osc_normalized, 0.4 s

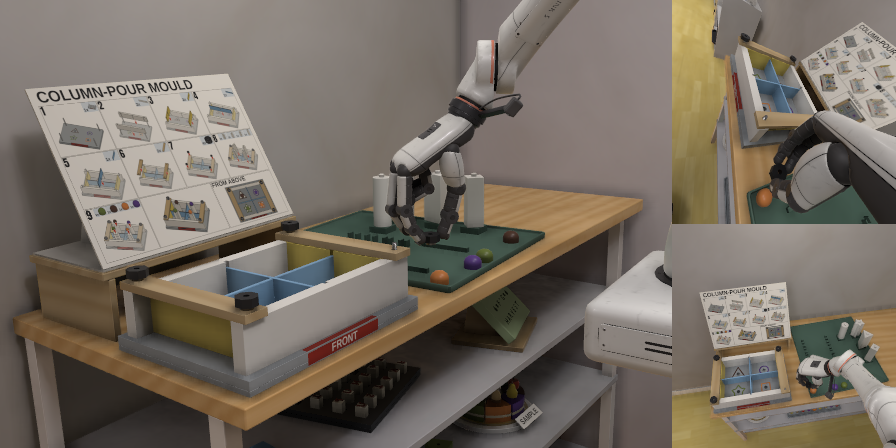R 514 -4 112, -3 -5 -100, 69 72 -6, 20, tips 21 45 176, 33 89 178, 8 84 177, -14 60 80, -31 59 73. Base. Camera -125 1073 426, 60 -77 -23, -79 -61 -4

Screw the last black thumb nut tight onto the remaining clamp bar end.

[-0.008, 0.281, 0.157, 0.033, -0.012, 0.457, 0.92, 0.000, 0.000, 0.000, 0.000, 0.000, 0.000, 0.000, 0.000, 0.000, 0.000, 0.000, 0.000, 0.000, 0.000, 0.000, 0.000, 0.000, 0.000]
